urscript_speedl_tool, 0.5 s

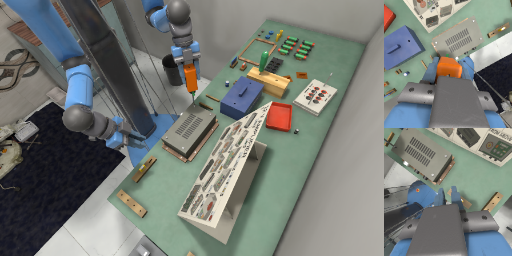R -241 610 351, 52 85 10, 17 2 -99, 19. L -55 533 578, 9 93 -36, -97 0 -25, 46. Base. Camera 780, -8 83 55, 100 9 0

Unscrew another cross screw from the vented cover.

speedl(in_tool([0.000, 0.000, 0.000, 0.00, 0.00, 0.00]), a=5) # right
rq_move(204) # right
speedl(in_tool([0.035, -0.016, -0.037, 0.00, 0.00, 0.00]), a=5) # left
rq_move(157) # left
set_base([0.000, 0.000, 0.000])
